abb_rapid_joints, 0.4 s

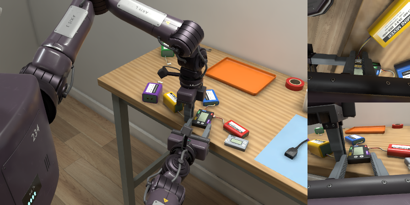R joints 64 -5 -100 74 14 -7 -113, 468 365 14, 31 95 -5, 95 -31 0, 49. L joints -24 123 16 106 -69 25 105, 437 407 16, 0 0 -100, 31 95 0, 14. Torso joints 580. Camera 424 -413 668, -10 80 -59, 99 11 -2
T_ROB_R: MoveAbsJ [64.4,-4.8,-99.5,74.2,14.3,-7.2,-112.7], vmax, fine, tool0;
T_ROB_R: g_MoveTo 49.2;
T_ROB_L: MoveAbsJ [-24.3,123.4,16.2,106.5,-69.0,25.3,105.3], vmax, fine, tool0;
T_ROB_L: g_MoveTo 14.2;
Set_torso [579.9];

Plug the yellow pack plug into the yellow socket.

T_ROB_R: MoveAbsJ [64.5,-4.9,-99.7,74.6,13.8,-6.2,-112.5], vmax, fine, tool0;
T_ROB_R: g_MoveTo 37.4;
T_ROB_L: MoveAbsJ [-24.6,123.7,16.7,106.2,-68.5,25.3,105.8], vmax, fine, tool0;
T_ROB_L: g_MoveTo 5.0;
